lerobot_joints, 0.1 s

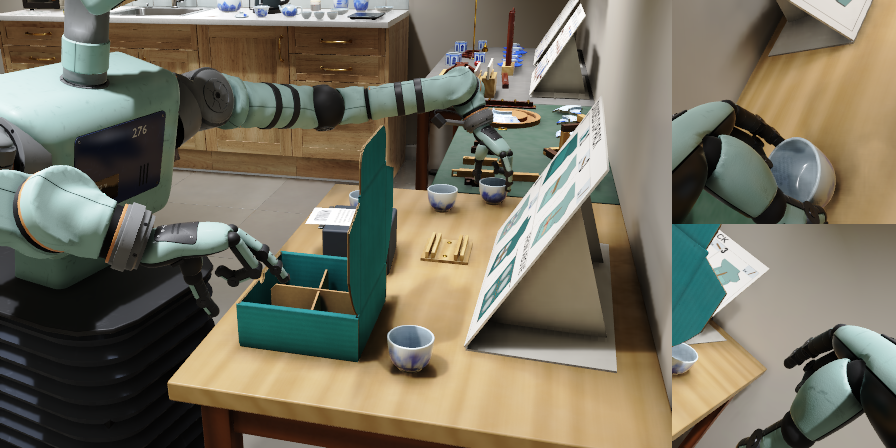R joints 90 106 -79 133 61 -17 62, 501 -224 180, 33 38 -86, 80 37 47, 49, tips 13 -3 105, 13 82 105, 5 37 62. L joints 32 75 3 56 117 -85 -20, 524 622 44, 0 0 -100, -95 30 0, 40, tips 13 -3 105, 13 -75 106, 5 -37 63. Torso joints 165. Base. Camera 898 -776 521, -43 82 -37, 89 46 -1
{"right_j1.pos": 89.9, "right_j2.pos": 106.4, "right_j3.pos": -79.3, "right_j4.pos": 132.9, "right_j5.pos": 61.3, "right_j6.pos": -16.8, "right_j7.pos": 62.3, "right_grip.pos": 61, "right_thumb_x.pos": 12.6, "right_thumb_y.pos": -2.7, "right_thumb_z.pos": 104.6, "right_index_x.pos": 12.7, "right_index_y.pos": 81.8, "right_index_z.pos": 105.1, "right_middle_x.pos": 5.2, "right_middle_y.pos": 36.6, "right_middle_z.pos": 62.1, "left_j1.pos": 31.7, "left_j2.pos": 75.3, "left_j3.pos": 3.3, "left_j4.pos": 56.0, "left_j5.pos": 116.6, "left_j6.pos": -84.8, "left_j7.pos": -19.9, "left_grip.pos": 50, "left_thumb_x.pos": 12.5, "left_thumb_y.pos": -3.4, "left_thumb_z.pos": 104.7, "left_index_x.pos": 12.7, "left_index_y.pos": -74.8, "left_index_z.pos": 105.5, "left_middle_x.pos": 5.4, "left_middle_y.pos": -37.0, "left_middle_z.pos": 62.7, "t1.pos": 164.6, "forward.pos": 0.0, "left.pos": 0.0, "turn_left.pos": 0.0}

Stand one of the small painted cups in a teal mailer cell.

{"right_j1.pos": 89.9, "right_j2.pos": 106.4, "right_j3.pos": -79.3, "right_j4.pos": 132.9, "right_j5.pos": 61.3, "right_j6.pos": -16.8, "right_j7.pos": 62.3, "right_grip.pos": 61, "right_thumb_x.pos": 12.6, "right_thumb_y.pos": -2.7, "right_thumb_z.pos": 104.6, "right_index_x.pos": 12.7, "right_index_y.pos": 81.9, "right_index_z.pos": 105.1, "right_middle_x.pos": 5.2, "right_middle_y.pos": 36.7, "right_middle_z.pos": 62.2, "left_j1.pos": 31.4, "left_j2.pos": 74.8, "left_j3.pos": 3.3, "left_j4.pos": 56.1, "left_j5.pos": 116.0, "left_j6.pos": -84.2, "left_j7.pos": -20.2, "left_grip.pos": 45, "left_thumb_x.pos": 12.5, "left_thumb_y.pos": -7.1, "left_thumb_z.pos": 104.7, "left_index_x.pos": 12.7, "left_index_y.pos": -72.6, "left_index_z.pos": 105.5, "left_middle_x.pos": 5.4, "left_middle_y.pos": -37.1, "left_middle_z.pos": 62.8, "t1.pos": 164.7, "forward.pos": 0.0, "left.pos": 0.2, "turn_left.pos": 0.0}
